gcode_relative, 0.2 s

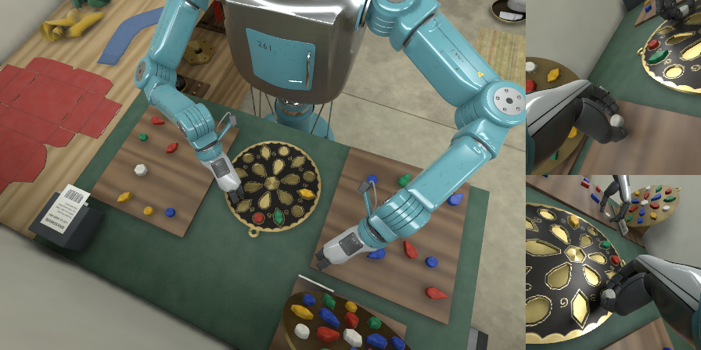R 525 13 23, 0 0 -100, 65 76 0, 18, tips 16 29 124, 21 61 125, 4 62 125. L 586 310 27, 0 0 -100, -82 58 0, 34, tips 15 -22 124, 21 -71 125, 4 -71 125. Base. Camera 720 236 732, -34 -22 -92, -39 92 -7

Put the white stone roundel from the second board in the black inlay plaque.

T1 G91 G1 X0.0 Y0.0 Z0.0 A0.0 B0.0 C0.0 S15.3
T1 M100 (thumb) 0.0 -7.5 2.0
T1 M100 (index) 0.5 4.4 1.1
T1 M100 (middle) 0.2 2.8 1.3
T2 G91 G1 X0.8 Y1.4 Z0.0 A0.0 B0.0 C0.0 S26.1
T2 M100 (thumb) 0.2 -4.2 0.0
T2 M100 (index) 0.0 3.5 0.0
T2 M100 (middle) 0.0 4.0 0.0
